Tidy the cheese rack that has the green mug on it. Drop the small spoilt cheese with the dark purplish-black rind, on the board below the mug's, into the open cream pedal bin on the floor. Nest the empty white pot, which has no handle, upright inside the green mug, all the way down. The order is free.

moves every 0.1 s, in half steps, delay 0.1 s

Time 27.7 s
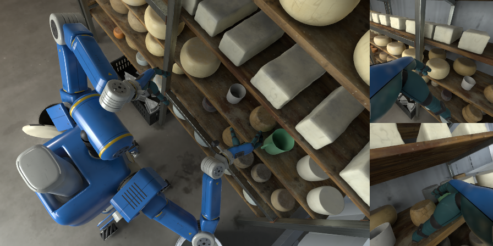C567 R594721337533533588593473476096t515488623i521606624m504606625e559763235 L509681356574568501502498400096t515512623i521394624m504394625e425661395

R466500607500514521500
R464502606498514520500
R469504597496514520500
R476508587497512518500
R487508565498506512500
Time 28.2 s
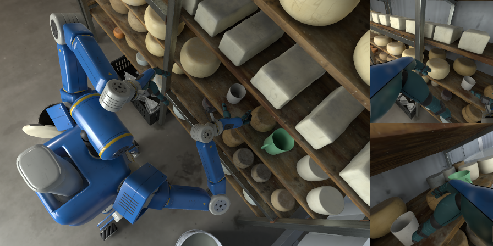C567 R588722360537540584593489465096t515488623i521606624m504606625e569758265 L509681356574568501502498400096t515512623i521394624m504394625e425661395

R498508543498502506500e502490542
R501502519e500494515
Re499500504
hold
hold
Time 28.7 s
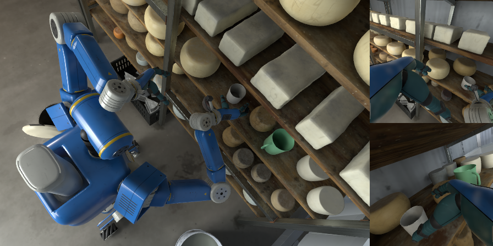C567 R587724368537542583593492463096t515488623i521606624m504606625e570756276 L509681356574568501502498400096t515512623i521394624m504394625e425660395

R498498499 L498498501
hold
hold
R497494497
hold
hold
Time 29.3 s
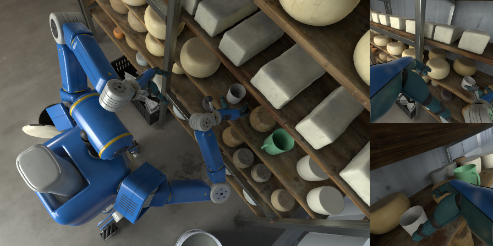C567 R587724368537542583593492463096t515488623i521606624m504606625e570756276 L509681356574568500502498400096t515512623i521394624m504394625e425660395

hold
R502504513t500504501i500498501m500499500
R510512528t500517504i500489503m500494501
R516520544t500505501i500496501m500498500
R520524552t500499500m500497500
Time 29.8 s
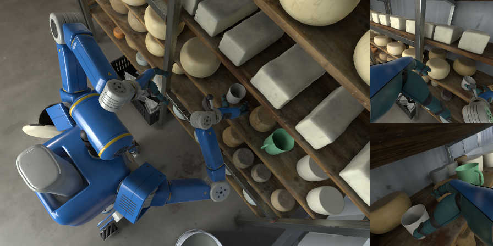C567 R590727373537542583593492463088t515498626i521598626m504603626e569757279 L509681356574568500502498400096t515512623i521394624m504394625e425660395

R519526554i500504499e495506530
R519524549t500496499e496502528
R515518540e495504524
R510510528e497502518
R504504514
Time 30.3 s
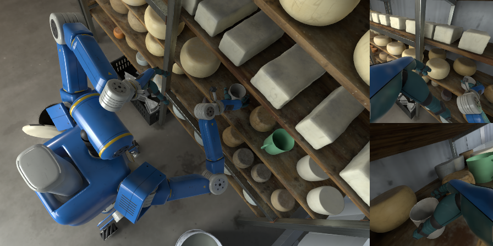C567 R594733384537542583593492463096t515492624i521602625m504602625e568759285 L509681356574568500502498400096t515512623i521394624m504394625e425661395

hold
hold
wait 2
Rt500507500i500496500m500495500
Rt500513500i500489500m500489500
Rt500512500i500489500m500488500
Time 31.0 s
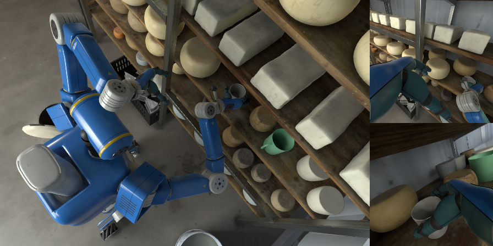C567 R595733385537542583593492463089t515496625i521599626m504599625e568759286 L509681356574568500502498400096t515512623i521394624m504394625e425661395

Rt500509500i500490500m500489500
Rt500499500i500502500m500495500
Rt500504500i500499500m500501500
Rt500510500i500497500m500500499
Rt500515500i500493500m500498499
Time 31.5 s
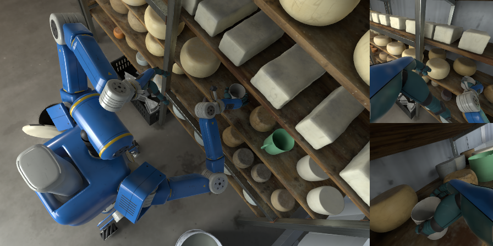C567 R595733385537542583593492463075t515502624i521593625m504591625e568759286 L509681356574568500502498400096t515512623i521394624m504394625e425661395

R498494499i500492501m500496500
R499482498i500491501m500495500
R498464493
R502440480
R505424464500498500500
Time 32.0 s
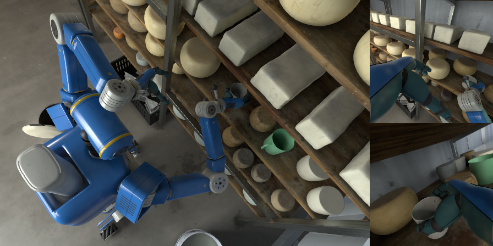C567 R595729384537542583593492463073t515504624i521593625m504590625e568757286 L509681356574568500502498400096t515512623i521394624m504394625e425661395

R508416444500494500500e514458467
R511422428500492500500
R516432419500492500500
R522442413500492500500
R538460415500494500500
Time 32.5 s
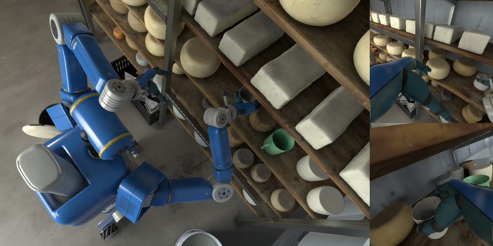C567 R599709366531542585595492469073t515504624i521593625m504590625e572748274 L509681356574568500502498400096t515512623i521394624m504394625e425661395

R554476418t502513501e497502426
R569488424e493504425
R576490429
R578488429
R574486428501502498500
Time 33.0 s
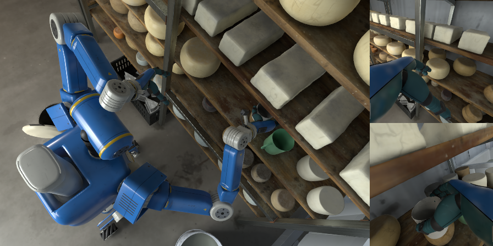C567 R617705346530542585595493470073t515504625i521593625m504590625e570749257 L509681356574568500502498400096t515512623i521394624m504394625e425661395

R572486426
R566490426
R559492430500502500500
R547496439e491496468
R532498455
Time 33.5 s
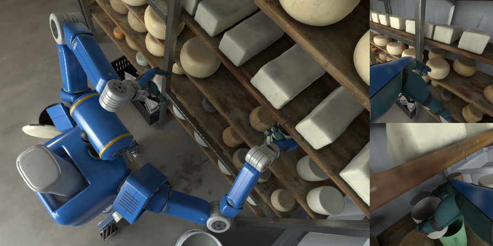C567 R634704328531542585595492469073t516504625i521593625m504590625e567749247 L509681356574568500502498400096t515512623i521394624m504394625e425661395

R520498468
R507496483
hold
hold
hold
R498496501
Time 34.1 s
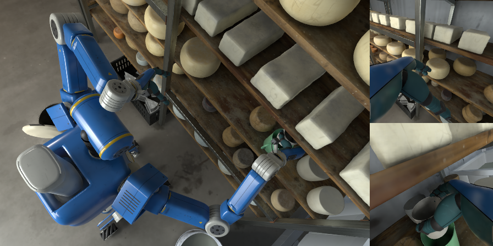C567 R637704323531542585595492469073t516504625i521593625m504590625e566749244 L509681356574568500502498400096t515512623i521394624m504394625e425661395

R498498501
R497508503
R494520505
R497532503
R498536501
R498538499
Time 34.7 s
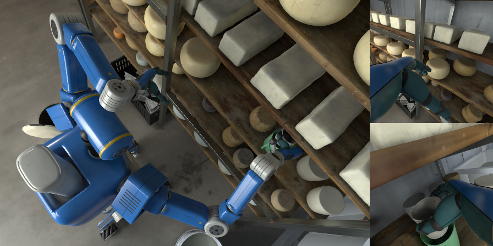C567 R637710324531542585595492469073t516504625i521593625m504590625e565753243 L509681356574568500502498400096t515512623i521394624m504394625e425661395

R496538501
R496530501
R496518501t500512500i499491501
R498508499
hold
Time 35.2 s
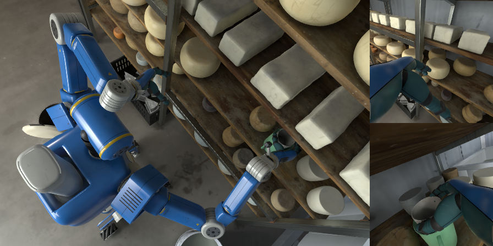C567 R637718324531542585595492469073t515504625i521593625m504590625e563758242 L509681356574568500502498400096t515512623i521394624m504394625e425661395

hold
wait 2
R496494501
R495494503
R495494503
hold
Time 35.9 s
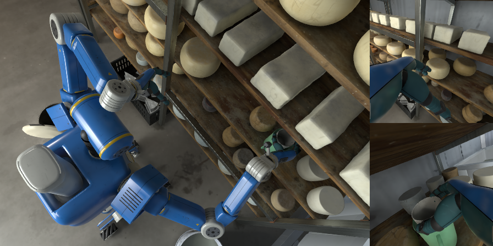C567 R637718324531542585595492469073t515504625i521593626m504590625e563758242 L509681356574568500502498400096t515512623i521394624m504394625e425661395

hold
R496494499t501509500i500494500m500497500 L502512507497506503500
Rt500503500i500498500m500499500 L509530513494512507500
R498492501t500499500i500501500m500501500 L517556526491520510500
R498492501t500497500i500503500m500503500 L523576534488526513500
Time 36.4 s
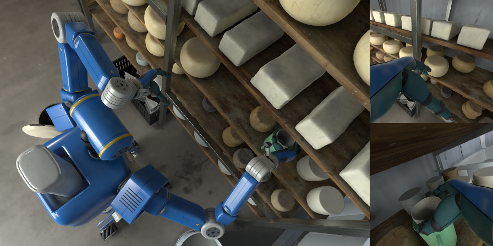C567 R637718324531542585595492469075t515502624i521594625m504591625e563758242 L511687358571571492495495400096t515512623i521394624m504394625e425664401

R491490489t500495500i500505500m500505500 L526592539485530514500
R483486474t500486498i500510499m500515500 L526596539486532512500e493558565
R466478454495502503500t500488499i500509499 L524600538488532511500e487562563
R448470443491502503500 L522600538489532509500e487566559
R432474442486504506500e482468449 L520602539489530507500e483568556
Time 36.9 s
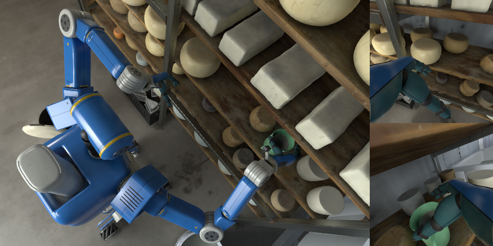C567 R631714316531545584595493468096t515488623i521605624m504606625e561756235 L518713367556575466469481407096t515512623i521394624m504394625e423680418

R420482447480504511500 L517602543490528505500
R414488447475504513500 L515602542491528502500
R414492447475504515500 L515602542492526500500
R424496452476504516500 L513602541495524496500
R435496458481502515500 L510602543496520493500e477562529
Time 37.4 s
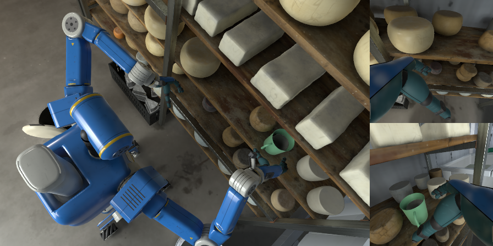C567 R611712302529563572594497466096t515488623i521605624m504606625e556747225 L522740377544573448447474419096t515512623i521394624m504394625e419698429

R451496469486500512500 L510602545497518491500e479560523
R466496481489500507500 L512600545497514489500e483562522
R482496490 L513600546500508485500e490560520
R492498498498500501500 L517600549503502484500
L525594549505494485500
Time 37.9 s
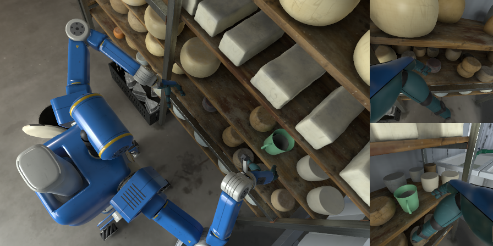C567 R603713297525570567594499465096t515488623i521605624m504606625e555744222 L526765387545568442437479426096t515512623i521394624m504394625e415710433

L533588550506486487500
R498496499 L544580549509480490500
L553574551511472491500
L562566550511466493500e568574504
L570558546512464495500e581564495
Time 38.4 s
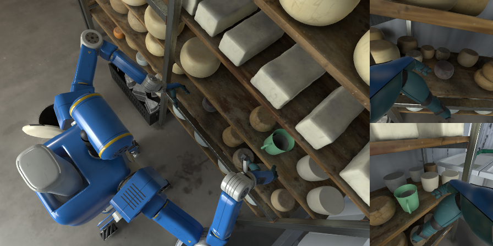C567 R603713297525570567594500465096t515488623i521605624m504606625e555744222 L539789402561567458451490414096t515512623i521394624m504394625e426734437

L575550541513462498500e591556488
L576544537513462500500
L576536531510464501500
L572528524508470502500
L559518513506478502500
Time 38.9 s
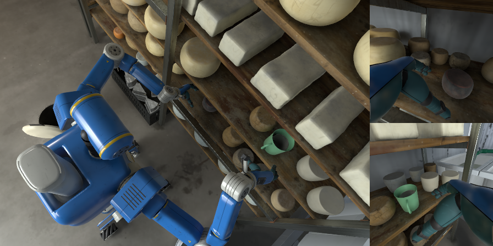C567 R603713297525570567594500465096t515488623i521605624m504606625e555744223 L559801412570570484479498402096t515512623i521394624m504394625e449747431

L541510504504488499500e549512477
L518502501
L504498501
hold
hold
hold
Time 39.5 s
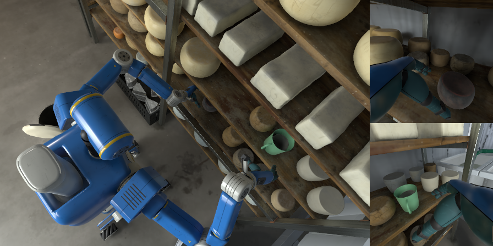C567 R603713297525570567594500465096t515488623i521605624m504606625e555744223 L565803413570570489484500401096t515512623i521394624m504394625e455749428

hold
hold
L496492499
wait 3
Lt500501500i500499500
Lt500506498i500493497m500496498
Lt500514493i500485492m500489494
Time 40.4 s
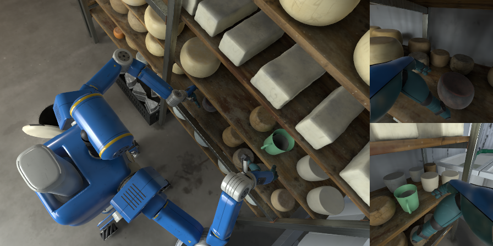C567 R603713297525570567594500465096t515488623i521605624m504606625e555744223 L565802413570570489484500401096t515513623i521394624m504394625e455748429

Lt502519488i500481488m500483489
Lt503518486i500482486m500483487
Lt500512489i500488489m500489491
Lt500506494i500493493m500492493
Lt497502497
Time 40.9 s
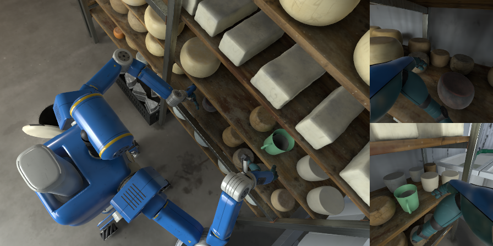C567 R603713297525570567594500465096t515488623i521605624m504606625e555744223 L565802413570570489484500401096t517535608i521372609m504374611e455748429

Lt499501499
L504500499t499496504i500505504m500504504
L518508497
L535516494t500496504
L551524490t500499500i500502501m500501500
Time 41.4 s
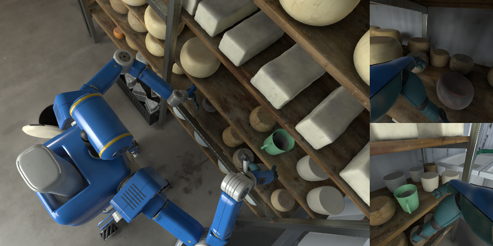C567 R603713297525570567594500465096t515488623i521605624m504606625e555744222 L568804412570570489484500401096t515533610i521375611m504374612e458750427

L559528491500498500500t500493504i500506503m500503501
L557528490t500499501i500501500m500501500e554520460
L548522492t500495503i500504503m500503502e546512464
L537516494t500503498i500497499m500499500
L525510495t500502499
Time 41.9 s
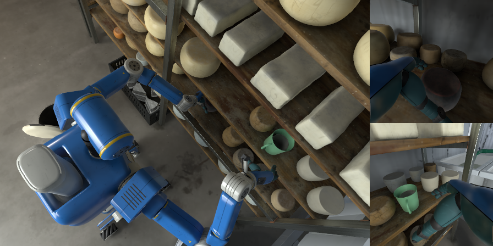C567 R603713297525570567594500465096t515488623i521605624m504606625e555744223 L582811410570570489485500401096t515529613i521379614m504377614e470755417

hold
L500498500
hold
hold
Lt500497502i500506504m500504504
Lt500490507i500513509m500512509
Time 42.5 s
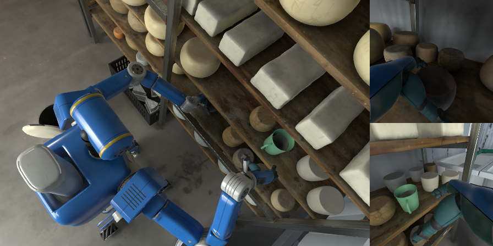C567 R603713297525570567594500465096t515488623i521605624m504606625e555744223 L584812410570570490485500401096t515531612i521376612m504375613e471756416

Lt500488507m500512508
Li500512508m500513508
Lt500495503i500513506m500513505
Lt500497502i500501500m500512503
Lt500496503m500510501
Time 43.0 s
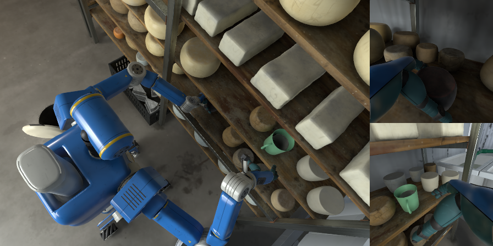C567 R603713297525570567594500465096t515488623i521605624m504606625e555744223 L584812410570570490485500401096t515518620i521392623m504394625e471756416

Lt500493503m500497499
Lt500488504m500496500
Lt500492502i500505502m500505501
Lt500486503i500511504m500511502
Lt500480503i499515505m500515501
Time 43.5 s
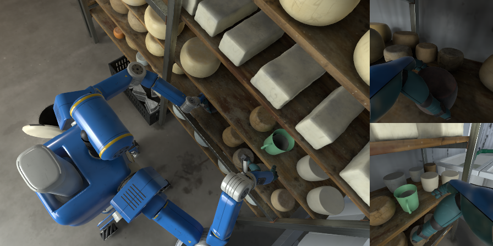C567 R603713296525570567594500465096t515488623i521605624m504606625e555744223 L584812409570570490485500401096t515511623i521392622m504394625e471756416

L496496501t500479503
L489484497498502499500t500477504i499512504m500516500
L477470493498504499500t500474505i500514504
L450456485498512501500
L421450478499520502500e436462554
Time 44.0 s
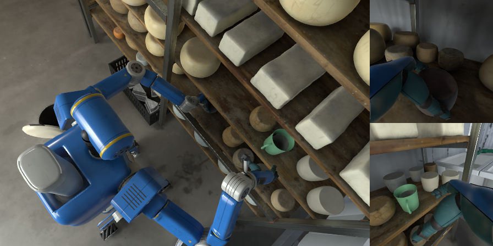C567 R604713297525570567594500465096t515488623i521605624m504606625e555744223 L581810408570570487483499401096t513513623i521396625m503397625e467753420

L396460477498526501500t503473505i499512503e415460560
L388474477497530503500e404468555
L385490478497532503500e398474547
L387500479497534503500e399476537
L384508482499536504500e395472531
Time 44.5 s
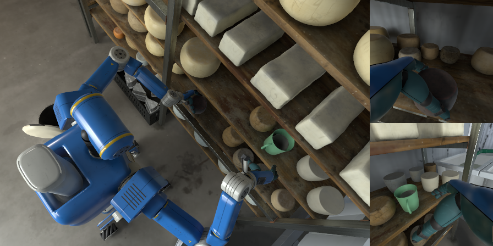C567 R603713297525570567594500466096t515488623i521605624m504606625e555744223 L555805402563572470460497409096t514512623i521396625m503397625e442746434

L384510484499536504500e393476522
L386514485497534503500e395474515
L388516485497534503500e402472506
L389518488499534502500e406472499
L389522488499534502500e408474493
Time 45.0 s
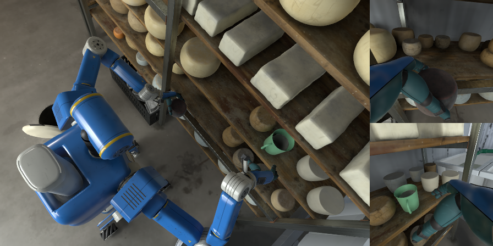C567 R603713297525570567594500465096t515488623i521605624m504606625e555744223 L528809398550573453436495423096t514512623i521396625m503397625e421741437

L390526490499534502500e414476489
L390528492501534502500
L390530496501534502500
L390530496501534502500t503473505i499511503m502514500
L391534501499534502500
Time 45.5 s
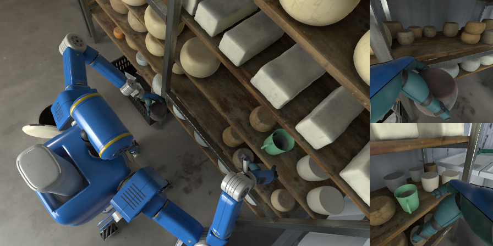C567 R603713297525570567594500465096t515488623i521605624m504606625e555744223 L497818395531574441415494448096t514512623i521396625m503397625e395734433

L391538503500534500500
L394540506502532499500
L395542508502532499500
L398540511501532498500
L398542513501532498500
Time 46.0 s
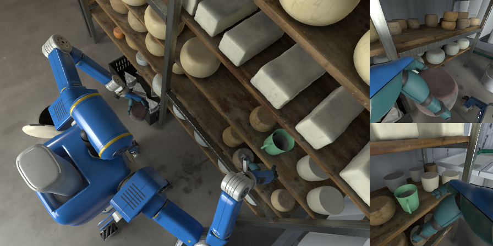C567 R603713297525570567594500465096t515488623i521605624m504606625e555744223 L469829396513575436403495475096t515512623i521395624m503397625e382733428

L398542513501532498500
L399542516501532498500
L399542518501532496500
L399542518499532496500
L399542518499534498500
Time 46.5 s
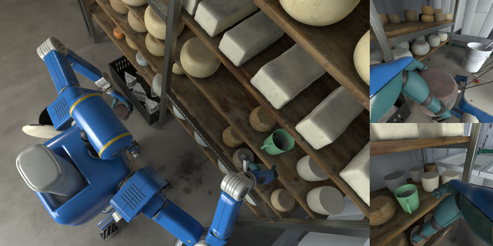C567 R603713297525570567594500465096t515488623i521605624m504606625e555744223 L444840400498576435400498501096t515512623i521395624m503397625e379735426

L399542518499534498500
L399538518499534498500t502472504m503515500
L397536517501536498500
L395532515501536498500
L394530512500536500500
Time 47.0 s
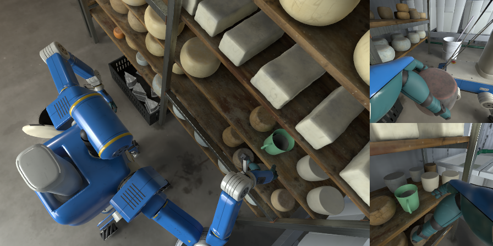C567 R603713297525570567594500465096t515488623i521605624m504606625e555744223 L417852405480576438405501531096t515512623i521395624m503397625e380743426

L395528510500538500500
L395526508500538500500
L394524504499538502500
L391522501501538502500
L391522501502540501500
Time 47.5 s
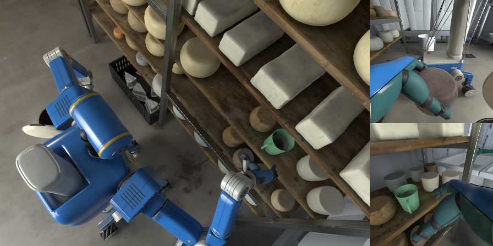C567 R603712297525570567594500465096t515488623i521605624m504606625e555744223 L388861408461575447421502561096t515512623i521395624m503397625e380751426

L389522500502540501500
L394524500502540501500
L394526498503538503500
L393532495503540503500
L393536493504540501500t501472505i498511503
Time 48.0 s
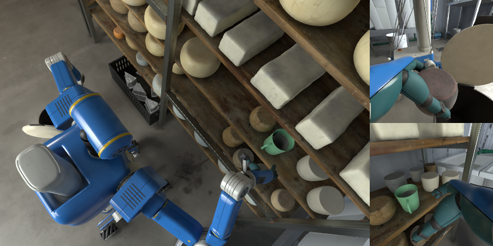C567 R603712297525570566594500465096t515488623i521605624m504606625e555744223 L356869409444576466449501586096t515512623i521395624m503397625e379760423

L400544493502538501500
L408554493504534501500
L426564495504526501500
L447566495504520501500
L472556496502512501500
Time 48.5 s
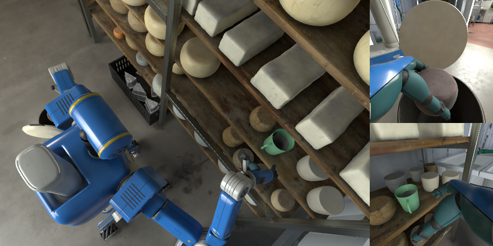C567 R603712297525570566594500465096t515488623i521605624m504606625e555744223 L334882408437576484475499597096t514512623i520394624m503396625e379773417

L490542499
L498520501
hold
L500496500
hold
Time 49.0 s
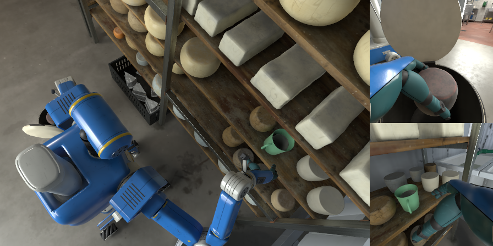C567 R603712297525570566594500465096t515488623i521605624m504606625e555744223 L330892408436576488480499598096t514512623i520394624m503396625e382787409

hold
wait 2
L502494501
hold
L502494499t502471505i498510503m502516501
hold
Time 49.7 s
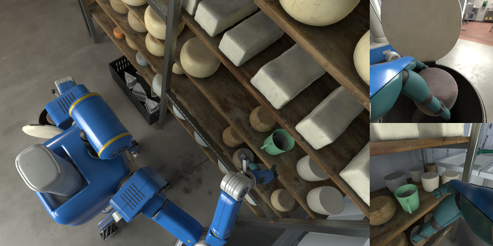C567 R603712297525570566594500465096t515488623i521605624m504606625e555744223 L330893408436576488480498598096t514512623i520394624m503396625e382787409

hold
L500494500
L500496500t501485504i499506502m502509501
Lt500499500i500501500m500501500
L501494498t500501500i500498499m500498500
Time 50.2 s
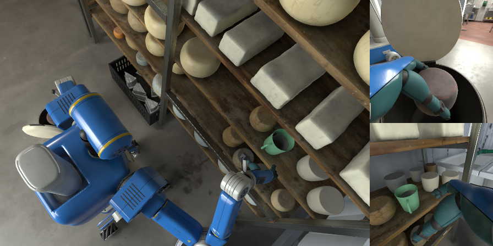C567 R603712297525570566594500465096t515488623i521605624m504606625e555744223 L330893408436576488480498598096t514513623i520392623m503396625e382787409

L500492500t501502499i500495497m500496499
L500488500t501507496i500489494m500490496
L501480498t501515492i501478485m501479487
L502462501t502520486i501480485m501478484
L503438505500498500500t500516488i501486488
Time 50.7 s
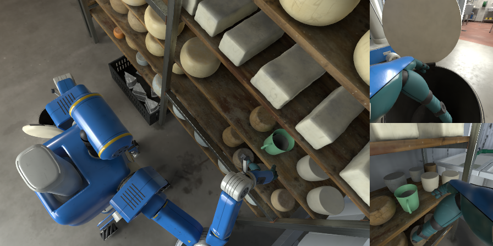C567 R603713297525570567594500465096t515488623i521605624m504606625e555744223 L330888408436576488480498598096t515527615i521376613m503376614e380780413

L507416511498492501500t501510492i500494494
L516408517495486503500t498503496
L522406517493480504500
L529410507494474507500t500500499i500500499
L531416495498474506500
